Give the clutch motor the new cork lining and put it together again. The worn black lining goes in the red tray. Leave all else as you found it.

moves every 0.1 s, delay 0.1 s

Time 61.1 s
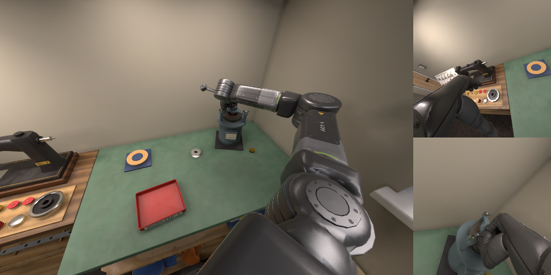C541 R525600424501598522542480588000t521544580i517552626m506543575r490540566l477539560e578555343 L380559300500600500570500428096t515512623i521394624m504394625r487393622l472396602e380531208 E456540

R495497505
R493498504i500498499
R492498504i500499500
R491499502i500499500
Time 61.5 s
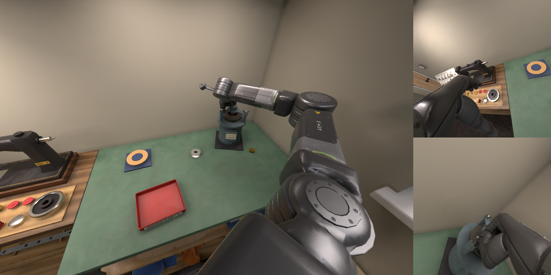C541 R524599426501598522542480588000t521544580i517548625m506543575r490540566l477539560e576555344 L380559300500600500570500428096t515512623i521394624m504394625r487393622l472396602e380531207 E456540

R490498500
R490498498
R491498497i500499500
R494498497
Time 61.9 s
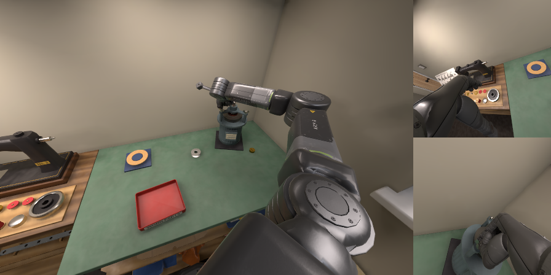C541 R520599427501598522542480588000t521544580i517548625m506543575r490540566l477539560e572555346 L380559300500600500570500428096t515512623i521394624m504394625r487393622l472396602e380531207 E456540

hold
hold
hold
hold
R502498501
